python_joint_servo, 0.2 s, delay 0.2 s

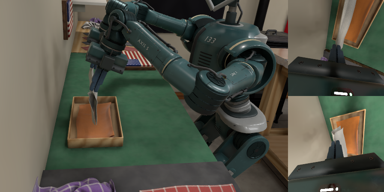R joints 106 5 -87 76 -96 92 -20, 533 40 194, 36 0 -93, -93 -1 -36, 2. L joints 92 46 -69 99 78 -99 -41, 533 229 193, 36 0 -93, -93 0 -36, 2. Torso joints 321. Base. Camera 538 998 535, -18 -89 -43, -98 16 8
right.servo_j([1.843, 0.087, -1.511, 1.321, -1.674, 1.597, -0.351])
right.gripper.move(0.002)
left.servo_j([1.611, 0.809, -1.204, 1.719, 1.368, -1.724, -0.716])
left.gripper.move(0.002)
torso.move(0.321)
base.move(0.000, 0.000, 0.000)

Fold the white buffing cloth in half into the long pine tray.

right.servo_j([1.798, 0.101, -1.557, 1.245, -1.758, 1.501, -0.426])
right.gripper.move(0.000)
left.servo_j([1.593, 0.730, -1.274, 1.608, 1.266, -1.599, -0.744])
left.gripper.move(0.000)
torso.move(0.319)
